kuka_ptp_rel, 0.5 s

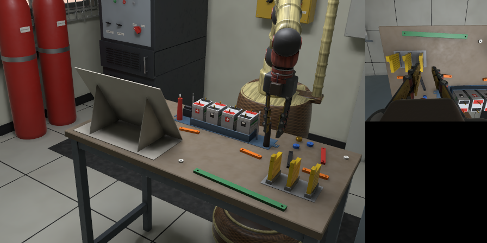R joints -15 24 17 71 -1 67 20, 696 166 191, -1 -2 -100, -8 -100 2, 33. Torso joints 186. Base. Camera 1799 413 713, -80 -42 -42, -47 88 2

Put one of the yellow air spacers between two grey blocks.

PTP_REL {A1 -0.92, A2 4.35, A3 0.59, A4 -2.83, A5 -0.10, A6 -2.17, A7 2.15}
